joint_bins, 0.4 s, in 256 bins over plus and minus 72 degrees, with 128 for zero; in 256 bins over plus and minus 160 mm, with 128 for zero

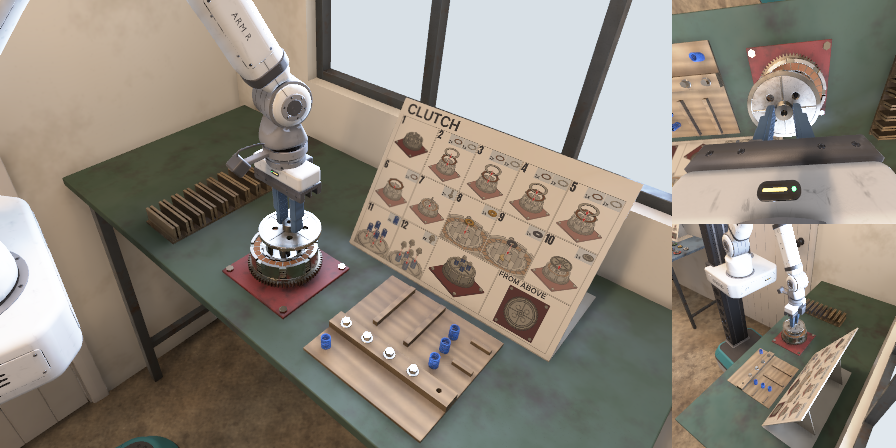R joints 4 36 117 -1 28 -15, 526 -30 129, 0 -1 -100, -20 98 0, 25. Torso joints 590. Camera 188 -643 672, 45 64 -62, 82 -57 1

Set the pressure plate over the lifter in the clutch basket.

126 128 130 129 126 129 0 128
